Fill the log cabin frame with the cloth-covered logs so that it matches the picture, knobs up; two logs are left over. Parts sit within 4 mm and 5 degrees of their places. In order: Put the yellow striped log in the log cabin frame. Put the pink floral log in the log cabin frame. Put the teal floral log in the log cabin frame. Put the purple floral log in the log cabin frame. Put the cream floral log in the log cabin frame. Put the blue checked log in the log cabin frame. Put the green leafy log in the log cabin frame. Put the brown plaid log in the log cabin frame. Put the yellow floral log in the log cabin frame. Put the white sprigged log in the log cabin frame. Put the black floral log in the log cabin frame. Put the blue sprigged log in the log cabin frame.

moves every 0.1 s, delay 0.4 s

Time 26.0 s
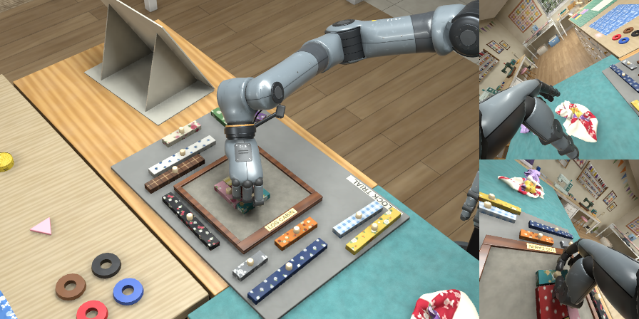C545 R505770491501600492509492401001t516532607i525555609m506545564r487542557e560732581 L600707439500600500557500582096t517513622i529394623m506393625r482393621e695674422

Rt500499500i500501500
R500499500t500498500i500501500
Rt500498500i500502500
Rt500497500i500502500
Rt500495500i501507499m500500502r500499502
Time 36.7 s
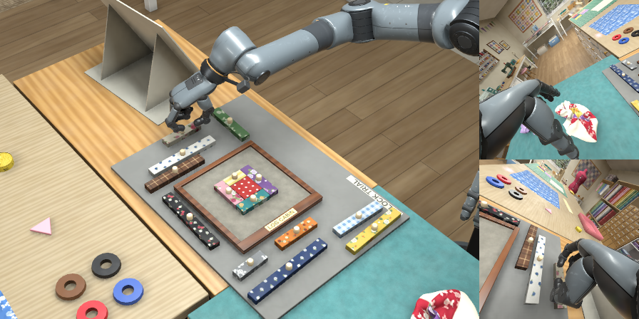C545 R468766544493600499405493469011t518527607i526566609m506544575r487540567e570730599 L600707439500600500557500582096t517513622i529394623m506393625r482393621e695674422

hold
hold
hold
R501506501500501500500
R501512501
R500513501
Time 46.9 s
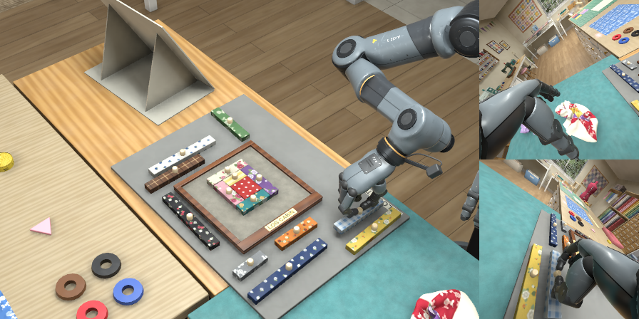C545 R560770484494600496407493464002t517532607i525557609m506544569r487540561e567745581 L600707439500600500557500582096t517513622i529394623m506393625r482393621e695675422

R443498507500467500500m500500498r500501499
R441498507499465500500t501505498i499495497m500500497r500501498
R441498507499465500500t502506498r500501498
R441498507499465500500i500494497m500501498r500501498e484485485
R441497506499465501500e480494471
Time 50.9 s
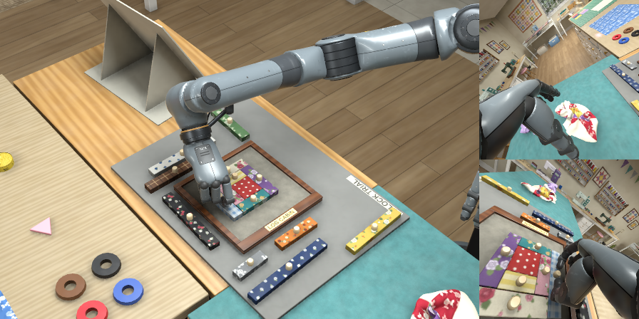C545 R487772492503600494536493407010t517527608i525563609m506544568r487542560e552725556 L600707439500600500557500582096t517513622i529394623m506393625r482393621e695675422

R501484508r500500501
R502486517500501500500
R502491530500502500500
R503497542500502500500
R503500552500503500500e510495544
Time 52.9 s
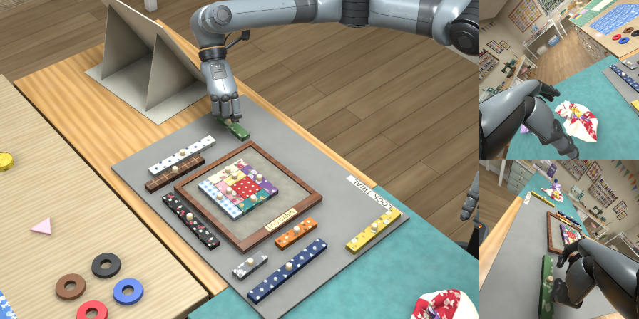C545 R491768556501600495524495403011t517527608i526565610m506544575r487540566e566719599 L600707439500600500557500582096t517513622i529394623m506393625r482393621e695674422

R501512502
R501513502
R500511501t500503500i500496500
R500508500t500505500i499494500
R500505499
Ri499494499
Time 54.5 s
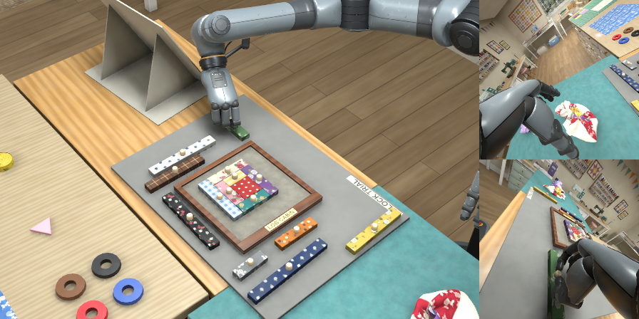C545 R491775556501600495524495403002t517531607i525555609m506544573r487541565e567721599 L600707439500600500557500582096t517513622i529394623m506393625r482393621e695674422

R502482493500505500500
R505481485500510500500m500500497r500501497
R507483474500517499500
R509488463500525499500m500500497r500501498e516494519
R511494455500531500500
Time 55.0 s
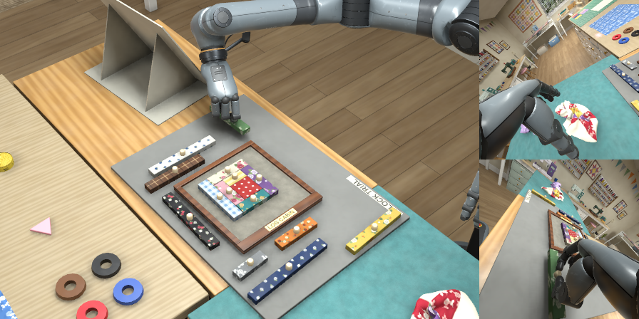C545 R491770556501600495524495403001t517532607i525555608m506544568r487541560e567720599 L600707439500600500557500582096t517513622i529394623m506393625r482393621e695674422

R513498449500534500500
R513499450500534501500
R512500452499532501500e501484503
R513502453499531501500e494500494
R513501453499531501500e489520486
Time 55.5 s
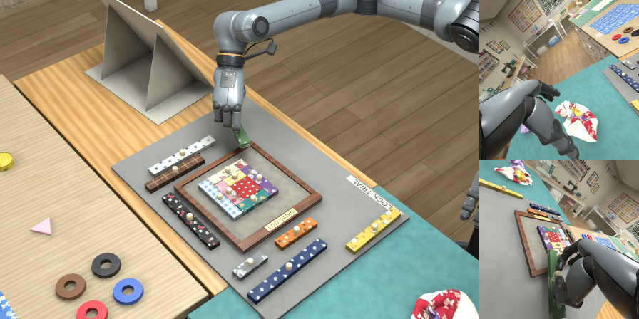C545 R496762537499600496479495402001t517532607i525555608m506544564r487542557e573716608 L600707439500600500557500582096t517513622i529394623m506393625r482393621e695675422

R512500452499531501500e483528477
R512499451499531501500e475517467
R512499453500531502500e471505461
R510499460500527502500e475508461
R509498468499522501500
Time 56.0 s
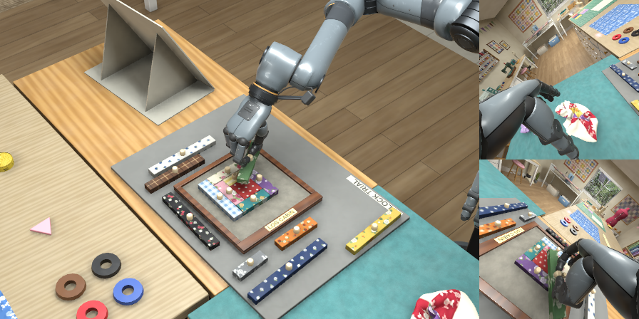C545 R504763511496600496428495431001t517532607i525555608m506544564r487542557e572714607 L600707439500600500557500582096t517513622i529394623m506393625r482393621e695674422

R506499478499515500500
R503500488499508500500
R502500495
hold
hold
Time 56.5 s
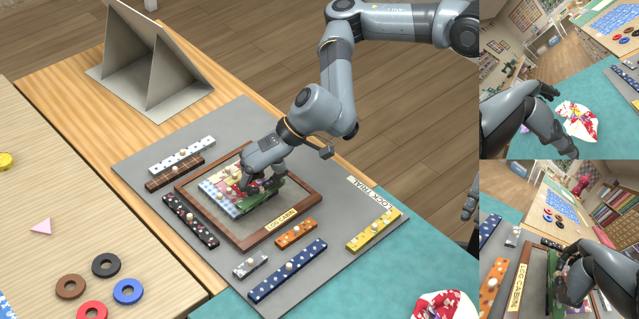C545 R510762489493600498404493473001t517532607i525555608m506544564r487542557e559722587 L600707439500600500557500582096t517513622i529394623m506393625r482393621e695674422

hold
hold
R500507501501500500500
R500515502501500499500
R500516501
R499514501
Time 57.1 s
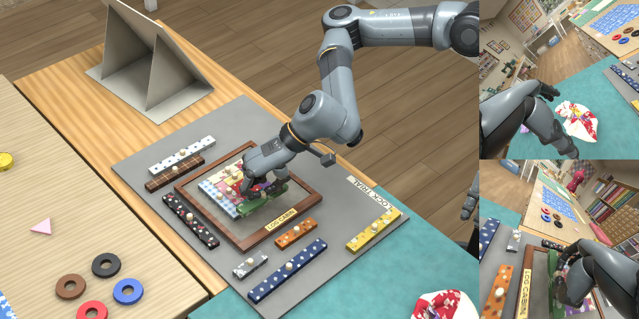C545 R510762487493600498403493478001t517532607i525555608m506544564r487542557e558724582 L600707439500600500557500582096t517513622i529394623m506393625r482393621e695674422

R498511502
R498507503
R498504502
R499502501
R500502501
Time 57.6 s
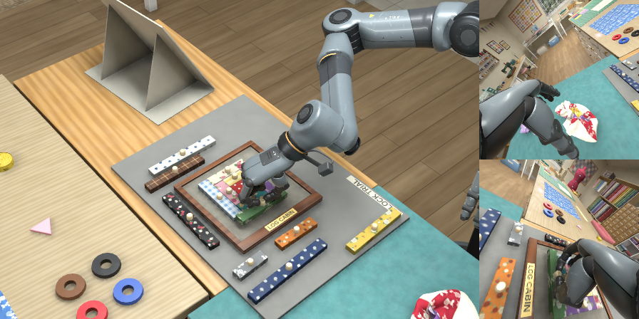C545 R510769487494600499403494477001t517532607i525555608m506544564r487542557e559727582 L600707439500600500557500582096t517513622i529394623m506393625r482393621e695674422

R500503501t501505498i499496498m500501500r500501500
R500501500t500502499i500498499
R500499500t500499500i500501500m500499500r500499500
Rt500498500i500501500m500499500r500499500
Rt500498500i500502500
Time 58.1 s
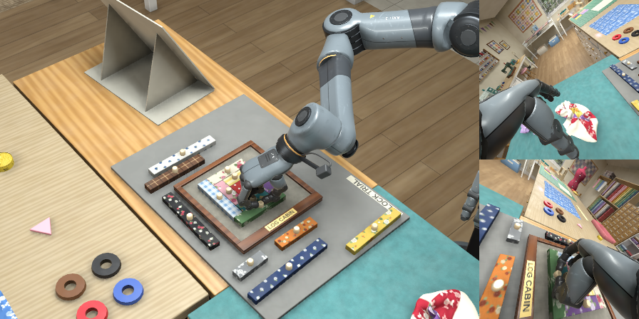C545 R509771488494600498403494477001t517532607i525555608m506544564r487542557e559727583 L600707439500600500557500582096t517513622i529394623m506393625r482393621e695674422

Rt500498500i500502500
Rt501495500i501507500m500500502r500500502
Rt501497500i501508500m500500506r500499505
Rt501499500m500500508r500499505
R500499500r500499506
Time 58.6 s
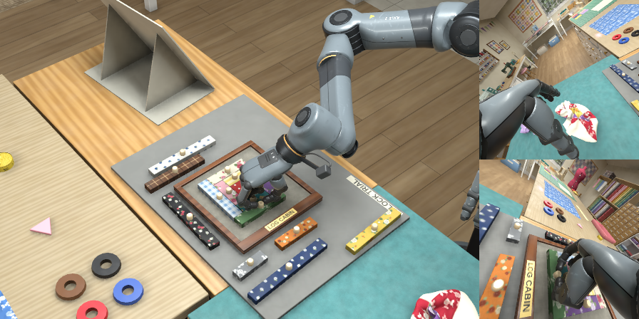C545 R509771488494600498403494477005t516529607i525557609m506544564r487542557e559727583 L600707439500600500557500582096t517513622i529394623m506393625r482393621e695674422

R500493500m500500505r500500505
R500486501r500500504
R495483504500499500500e498488504
R488485507500497500500
R478490513500494500500m500500501
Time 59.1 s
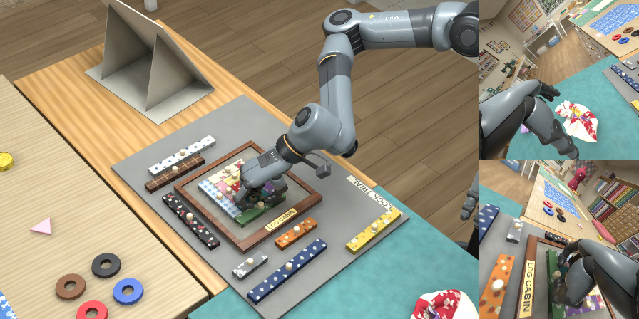C545 R509771488494600498403494477012t517526607i526565609m506543571r487540563e559727583 L600707439500600500557500582096t517513622i529394623m506393625r482393621e695674422

R469497519500492500500
R461500524500490500500
R456500526500489501500e503486511
R455499527500489501500
R455499527500489501500
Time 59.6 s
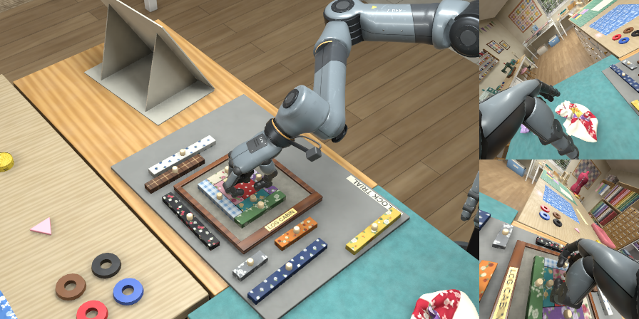C545 R502764492494600498404494471011t517527607i526566609m506543575r487540566e559722586 L600707439500600500557500582096t517513622i529394623m506393625r482393621e695674422

R455502527500489501500
R456505526500489501500
R464507521499490501500
R473507516499493501500
R484506510500496501500
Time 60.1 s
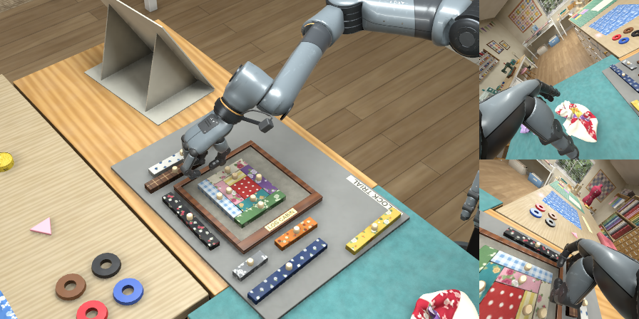C545 R477764507494600498413494452011t517527607i526566609m506543575r487540566e559716590 L600707439500600500557500582096t517513622i529394623m506393625r482393621e695675422

R492503505501498501500
hold
hold
R500500500500500500500
hold
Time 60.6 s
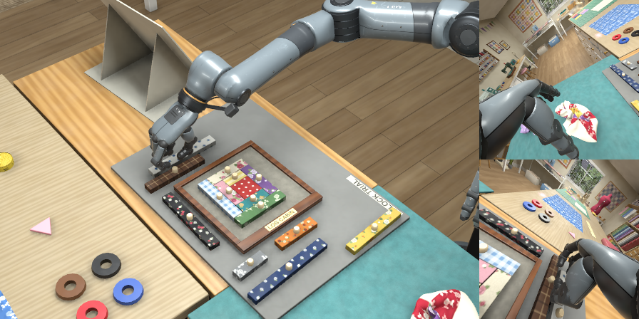C545 R462768516493600497420493440011t517527607i526566609m506543575r487540566e557718584 L600707439500600500557500582096t517513622i529394623m506393625r482393621e695675422

hold
hold
R500506500
R500512500499499499500
R500514500
R500512500500500500500t500502500i500497500
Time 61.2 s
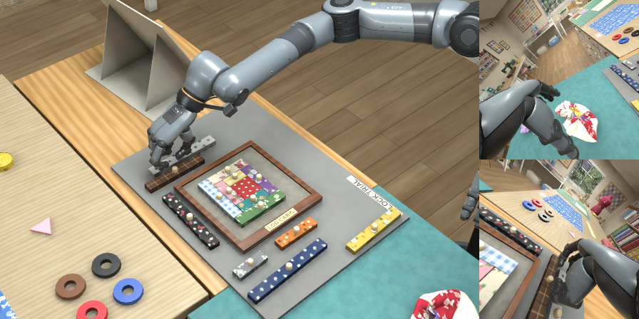C545 R461768516493600497420493440011t517527607i526566609m506543575r487540566e557718583 L600707439500600500557500582096t517513622i529394623m506393625r482393621e695675422

R500509500t500505500i500495500
R500505500
Ri500495500
Rt500500501i500495500
Rt500496500i500495500
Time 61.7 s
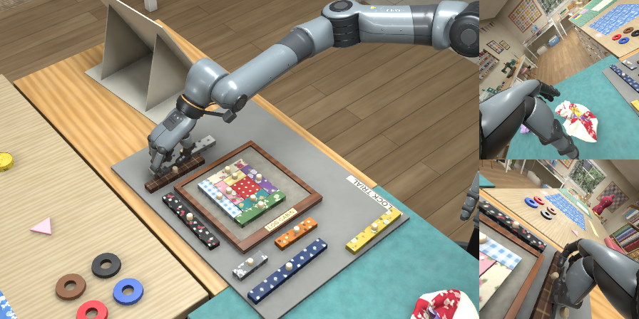C545 R461773516494600496421493439011t517527607i526565609m506543575r487540566e557721582 L600707439500600500557500582096t517513622i529394623m506393625r482393621e695675422

Ri500495500
Rt500501500i500499499
Rt500505499i500498498m500500498r500500498
Rt501507498i500497497m500500497r500500497
R500497500m500500497
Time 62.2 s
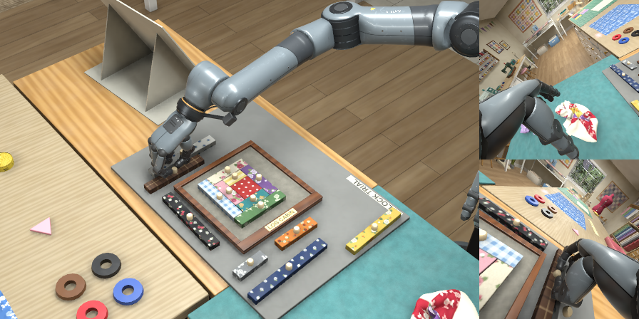C545 R461775516494600496421493440003t517530607i525557609m506543575r487540566e557722582 L600707439500600500557500582096t517513622i529394623m506393625r482393621e695675422

R500492500t501504500i500496499m500500497r500500497
R501487500t500502500i500498500m500500497r500500497
R502484500500499500500m500500497r500500497
R506482500500495500500m500500497r500501498
R511481499500491500500m500501498e501485509
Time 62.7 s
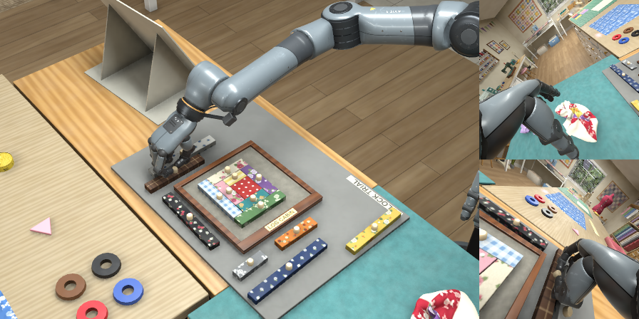C545 R461774516494600496421493440001t517532607i525556608m506543572r487540564e557722582 L600707439500600500557500582096t517513622i529394623m506393625r482393621e695675422

R520484498500484500500
R529488497500476500500
R536494496500471499500t501503499i500497498m500500499r500500499
R540498495500467499500t501504499i500496498r500501499
R542500495500465499500t501504498m500500498r500501498
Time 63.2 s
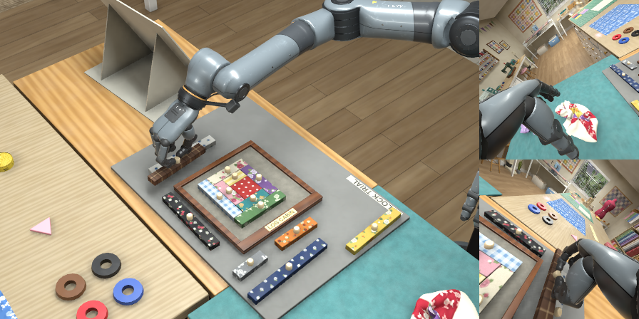C545 R464766516494600496425493434002t517531607i525556609m506544568r487541560e557716585 L600707439500600500557500582096t517513622i529394623m506393625r482393621e695675422

R543501495500465499500t501505498i499495497m500500497r500501498
R543500495500465499500
R543500496500465499500r500500499e500504499
R543500496500465499500t502506498i500494498m500501499
R542500496501467499500
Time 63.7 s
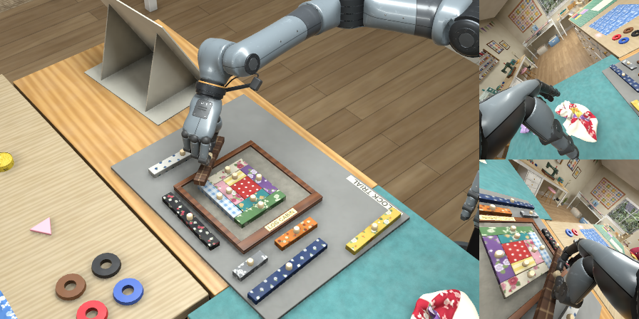C545 R481763514496600494464493407002t517532607i525555609m506544567r487542559e561715592 L600707439500600500557500582096t517513622i529394623m506393625r482393621e695675422

R536500496501472499500
R527500497500478499500
R517501499500486499500
R509500499500493499500t501506498r500501499
R504500499t501505498i500496498
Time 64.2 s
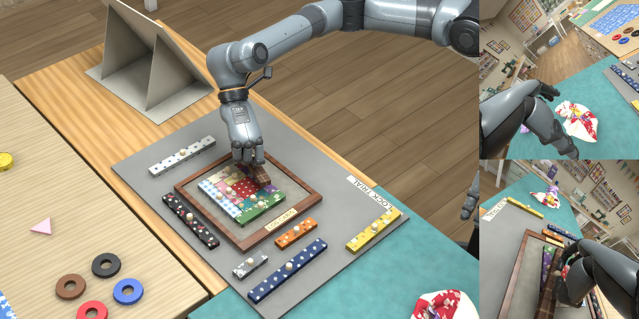C545 R506763512501600494533495406002t517532607i525555609m506545563r486542557e562718593 L600707439500600500557500582096t517513622i529394623m506393625r482393621e695675422

Rt501503499i500498499m500499501r500500501
Rm500499502r500499502
Rm500499503r500499502
Ri500497498r500499502
hold
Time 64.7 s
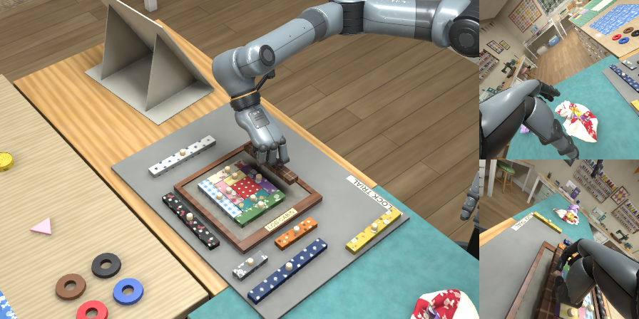C545 R515763511503600495554494416002t517532608i525555609m506545563r486543556e561719591 L600707439500600500557500582096t517513622i529394623m506393625r482393621e695675422

hold
R499506501500498500500
R499512501499497501500
R499515500
R499514499
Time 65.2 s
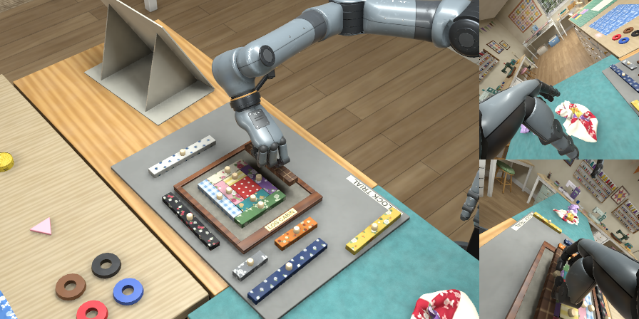C545 R515763511503600495554494416002t517532608i525555609m506544566r487542559e561719591 L600707439500600500557500582096t517513622i529394623m506393625r482393621e695675422

R498510498
R497507498
R498504498
R499502499
R500502500
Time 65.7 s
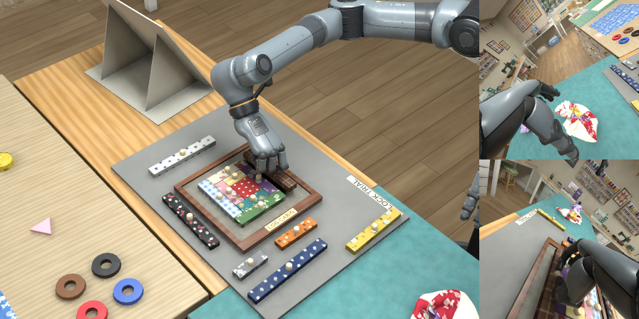C545 R514768511502600494556494418002t517532608i525555609m506544566r487542559e561722590 L600707439500600500557500582096t517513622i529394623m506393625r482393621e695675422

R501502500t501503499i500498499m500500501
Rt500501500i500499500
R500499500t500499500i500501500m500500499
Rt500498500m500500499
Rt500498500i500502500
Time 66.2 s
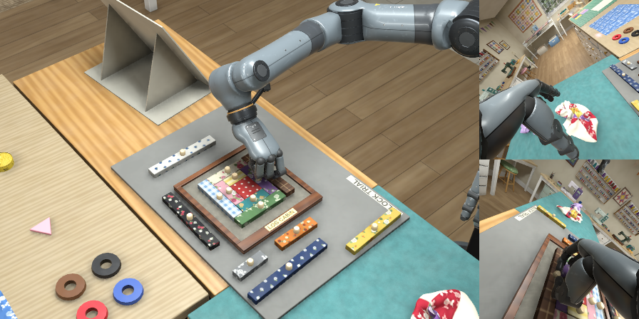C545 R513771510502600494556494418002t517532608i525555609m506544566r487542559e561723589 L600707439500600500557500582096t517513622i529394623m506393625r482393621e695675422

Rt500497500i500502500
Rt500495500i500507500m500500502r500500501
Ri501508500m500500505r500499504
Rt501499500m500500506r500499505
R500498500m500500505r500499505
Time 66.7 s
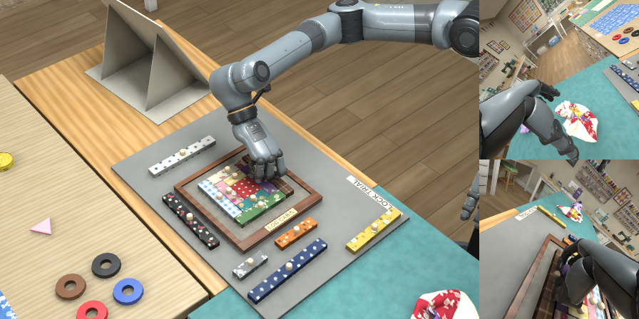C545 R513772510502600494556494418004t517530608i525557609m506544566r487542559e561723589 L600707439500600500557500582096t517513622i529394623m506393625r482393621e695675422

R500493500m500500504
R501487500500501500500t500501500r500500502e499491503
R506485497500504500500
R512486493500509500500
R521492487501516500500
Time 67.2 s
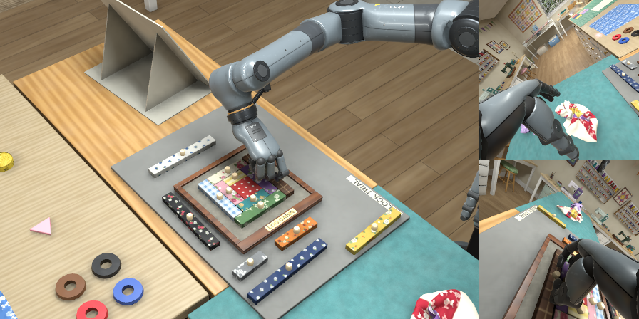C545 R513771510502600494556494418012t517526608i526565609m506544572r487540564e561723589 L600707439500600500557500582096t517513622i529394623m506393625r482393621e695675422

R528498481501523500500
R535500477500529499500
R539501475499532499500
R540501474499532500500
R540501474499531500500e508499509
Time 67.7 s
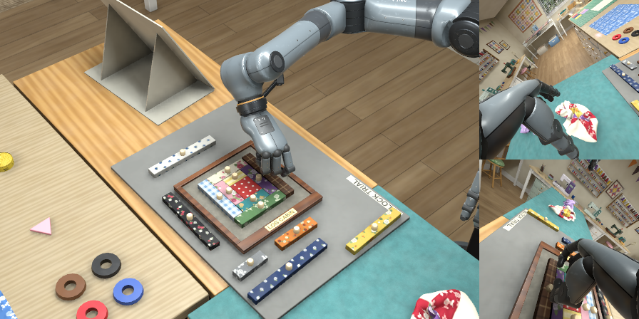C545 R518765507501600495544495410011t517527608i526566609m506544574r487540566e563719595 L600707439500600500557500582096t517513622i529394623m506393625r482393621e695675422

R540502474499531500500e505526499
R539501474499532500500e499534489
R531499478498525501500e495524486
R520499486498516501500
R513501491499511500500
